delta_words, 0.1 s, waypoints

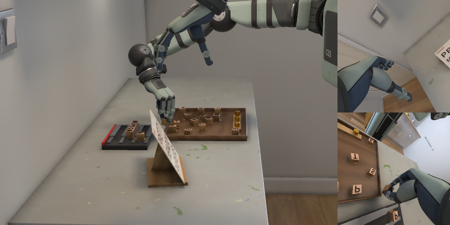R -25 470 1587, 0 100 0, 62 0 -78, 8, tips 12 25 104, 13 52 105, 6 38 52, -8 35 48. L 23 211 1097, 0 100 0, 100 0 9, 81, tips 13 10 103, 18 -89 104, 3 -89 105, -11 -90 102. Base. Camera 540, -1 28 96, 100 4 0

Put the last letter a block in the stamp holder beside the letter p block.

R left 20 near 12 cw 33 close 8t501513496i502487495m500500500r500501499 L right 0 tipaway 0 B501500500
